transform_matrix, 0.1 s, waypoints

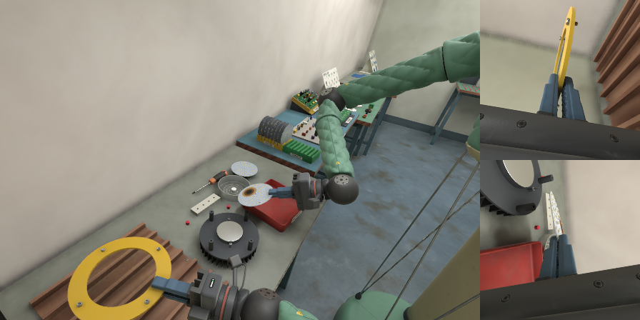R 706 -74 150, 90 -23 -36, 36 -8 93, 0. L 963 272 174, 98 -19 -1, -1 0 -100, 7. Base. Camera 841 551 658, -2 -85 -53, -100 -3 9
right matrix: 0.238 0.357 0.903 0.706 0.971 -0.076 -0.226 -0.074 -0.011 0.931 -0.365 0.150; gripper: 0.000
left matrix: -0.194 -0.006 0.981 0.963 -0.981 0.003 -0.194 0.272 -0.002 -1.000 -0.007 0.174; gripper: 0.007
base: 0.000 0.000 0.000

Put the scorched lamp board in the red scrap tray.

right matrix: 0.186 0.449 0.874 0.676 0.983 -0.071 -0.172 -0.118 -0.015 0.891 -0.454 0.150
left matrix: -0.193 -0.010 0.981 0.963 -0.981 -0.001 -0.193 0.272 0.003 -1.000 -0.009 0.175; gripper: 0.000
